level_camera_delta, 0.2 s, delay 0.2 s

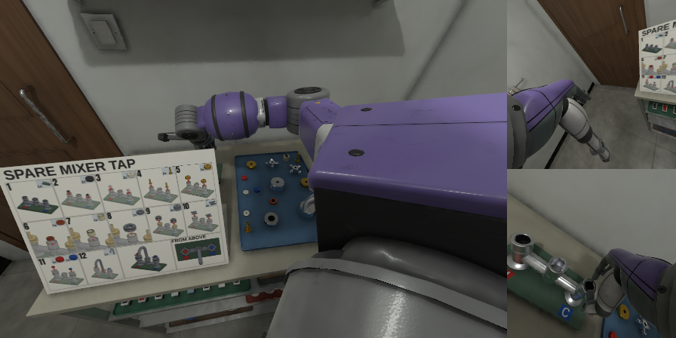R -174 402 494, 6 100 -3, -6 3 100, 14, tips 18 27 107, 17 67 108, 7 44 68, -10 41 60. L -424 166 -171, 0 100 0, 86 0 -51, 96, tips 15 12 123, 21 -106 124, 4 -106 125, -13 -107 122. Base. Head -59 43. Camera 485, 0 68 74, 100 0 0

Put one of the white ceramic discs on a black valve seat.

R500498501500500500499t500501500i500499500m500500504r500499504 L500500500 B500500500 E500500
